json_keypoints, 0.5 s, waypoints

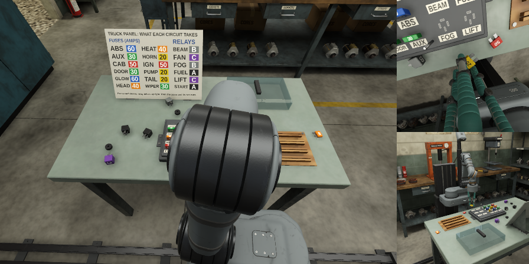R 296 113 64, 0 0 -100, 48 -88 0, 35. Base. Head 2 54. Camera 13 171 646, 59 2 -81, 3 -100 0
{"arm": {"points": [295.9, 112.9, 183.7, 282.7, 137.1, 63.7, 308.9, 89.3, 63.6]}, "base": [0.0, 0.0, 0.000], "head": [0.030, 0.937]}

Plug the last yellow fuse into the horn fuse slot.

{"arm": {"points": [296.2, 112.8, 183.3, 283.4, 136.0, 63.4, 308.5, 90.1, 63.3]}, "base": [0.0, 26.7, 0.000], "head": [0.028, 0.936]}
